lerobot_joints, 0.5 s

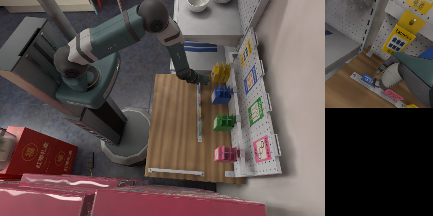R joints -26 65 103 -27 22, 554 271 80, -4 23 -97, 99 15 0, 8, tips 15 30 124, 15 63 126, 6 44 74. Torso joints 766. Base. Camera 512 -317 981, -16 38 -91, 97 22 -7
{"j1.pos": -26.1, "j2.pos": 65.1, "j3.pos": 102.6, "j4.pos": -26.8, "j5.pos": 22.0, "grip.pos": 9, "thumb_x.pos": 14.9, "thumb_y.pos": 30.2, "thumb_z.pos": 124.4, "index_x.pos": 15.1, "index_y.pos": 62.9, "index_z.pos": 125.8, "middle_x.pos": 6.5, "middle_y.pos": 43.8, "middle_z.pos": 74.4, "t1.pos": 765.7, "forward.pos": 0.0, "left.pos": 0.0, "turn_left.pos": 0.0}

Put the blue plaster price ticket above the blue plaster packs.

{"j1.pos": -26.1, "j2.pos": 67.5, "j3.pos": 100.9, "j4.pos": -27.6, "j5.pos": 22.0, "grip.pos": 0, "thumb_x.pos": 14.9, "thumb_y.pos": 36.2, "thumb_z.pos": 124.4, "index_x.pos": 16.1, "index_y.pos": 55.9, "index_z.pos": 125.8, "middle_x.pos": 6.5, "middle_y.pos": 43.7, "middle_z.pos": 74.8, "t1.pos": 765.7, "forward.pos": -0.2, "left.pos": 0.0, "turn_left.pos": 0.0}
